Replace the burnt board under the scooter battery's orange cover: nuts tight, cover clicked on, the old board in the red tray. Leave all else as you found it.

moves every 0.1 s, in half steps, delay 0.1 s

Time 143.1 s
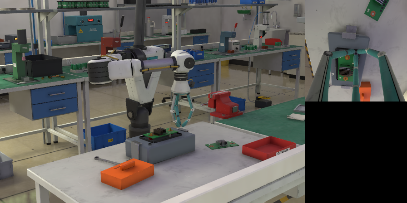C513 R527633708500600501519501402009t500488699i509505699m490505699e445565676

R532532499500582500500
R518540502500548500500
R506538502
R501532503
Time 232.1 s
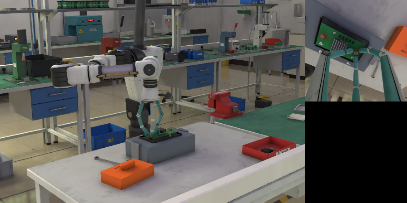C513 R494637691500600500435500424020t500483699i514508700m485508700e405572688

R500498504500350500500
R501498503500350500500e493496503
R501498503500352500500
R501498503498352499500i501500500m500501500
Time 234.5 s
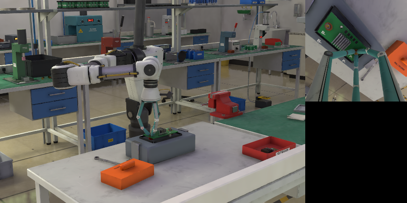C513 R494637691500600500428500430009t500489699i510506700m491506700e406572687

R501496503500650500500
R501496503501650498500
R501496503500650500500
R501496503500650500500
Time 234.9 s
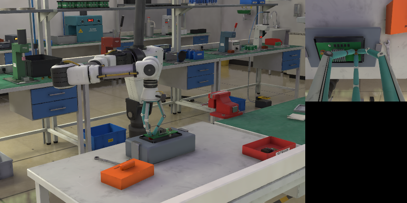C513 R494637691500600500400500504009t500489699i510506700m490506700e405572688

R501496503500650500500e493496503
R501496503500650500500
R500496504500650500500
R500496504500650500500
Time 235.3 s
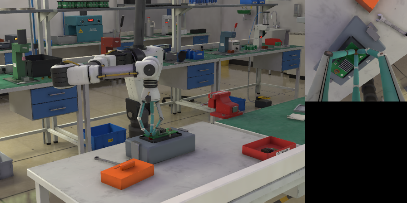C513 R494637691500600500434500575009t500489699i510506700m490506700e405572688

R501496503500650500500
R501496503500650500500
R501496503500650500500
R501496503500650500500e493498503
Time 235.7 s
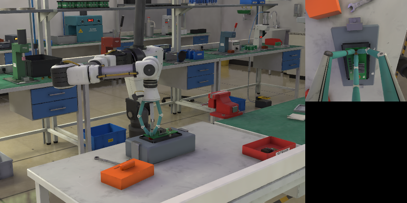C513 R494637691500600500499500600009t500489699i510505700m490506700e405572688

R501496503500642500500
R501496503500604500500
R501496503500560500500
R501496503500526500500
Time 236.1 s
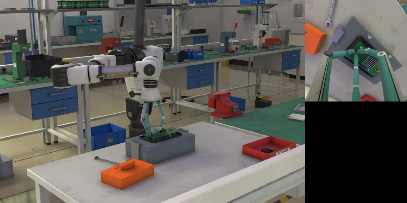C513 R494637691500600500568500574009t500489699i510505700m490506700e406572687

hold
hold
hold
Rt500504499i493498498m505496498
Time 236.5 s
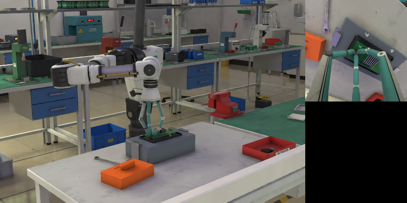C513 R494637691500600500576500565009t500489699i510505700m491506700e406572687

R500496504500492500500t500501499i498499499m502499499
R500496504500454500500t500499500i501500500m499500500
R501498503500410500500t500499500i501501500m499501500
R501498503498374499500t500498500i502501500m498501500
R499498502498358499500t500498500i502501500m498502500e492496505
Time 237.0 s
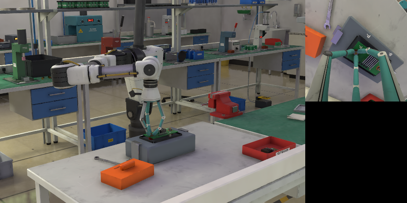C513 R494637691500600500555500583013t500487700i511506700m489506700e406572687

R501498503498354499500t500496500i504502500m497502500
R499498502499352502500
R501498503499350502500m498501500
R501498503499350502500
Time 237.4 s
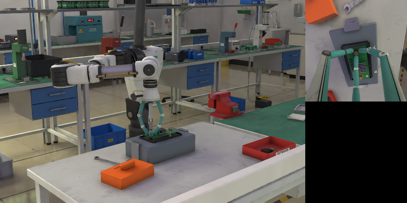C513 R494637691500600500490500600020t500483700i514508700m486508700e405571688

R500498504500350500500
R500498504500350500500
R500498504500350500500
R501498503498350499500e492496505
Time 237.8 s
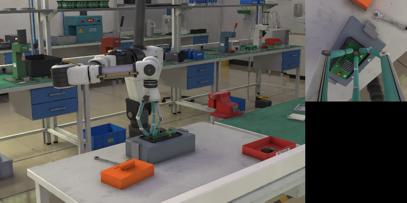C513 R494637691500600500415500553021t500483700i515508700m485508700e406572687

R501498503498350499500
R499498502500350500500
R501498503500350500500
R501498503500350500500
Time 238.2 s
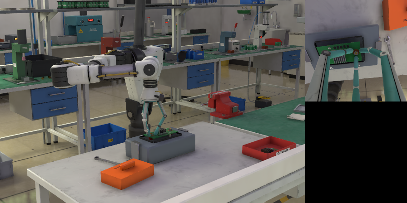C513 R494637691500600500401500485022t500483700i515509700m485508700e405572688

R501498503500350500500
R501498503500350500500
R499498502500350500500
R501498503500350500500e493498503
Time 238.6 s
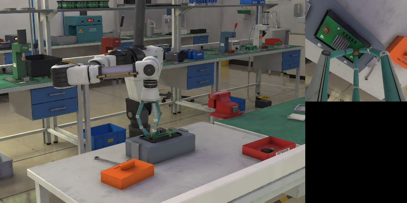C513 R494637691500600500443500418021t500483700i515509700m485508700e405572688

R501498503498350499500
R501498503498350499500
R501500503498350499500
R501498503499350502500
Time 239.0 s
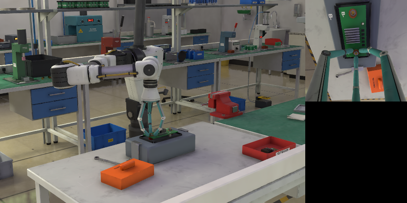C513 R494637691501600500530500405022t500483700i515508700m485508700e405572688

R500498504499350502500
R501498503499358502500t500503500i497498500e494494501
R501498503500396500500t500505500i496497500
R502498504500440500500t500505500i496497500
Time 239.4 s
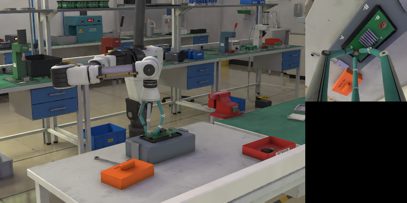C513 R493637691500600500584500446023t500484700i514509700m480506701e405572688

Rt500505500i500499500
R504498505500500500500t500505500
R504498505500542500500t500505500
R504498505500588500500t500503499i496497499m510503498
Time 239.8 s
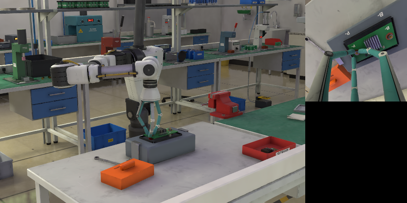C513 R493637691500600500595500469018t500490700i512508700m478504700e405571688

R504500505501624498500t500505497i492495497m514500496
R504500505501644498500m512497496
R502498504499650497500t500505498i493498498m509496497
R502498504500652500500m506495498
